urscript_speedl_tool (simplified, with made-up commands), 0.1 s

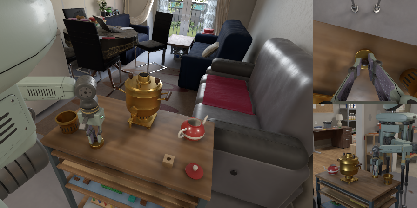R -225 545 521, 0 100 0, -100 0 8, 18. Base. Camera 583, 4 56 83, 100 -6 0

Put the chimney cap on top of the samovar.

speedl(in_tool([0.000, 0.000, 0.000, 0.00, 0.00, 0.00]), a=5)
rq_move(242)
set_base([0.000, 0.000, 0.00])
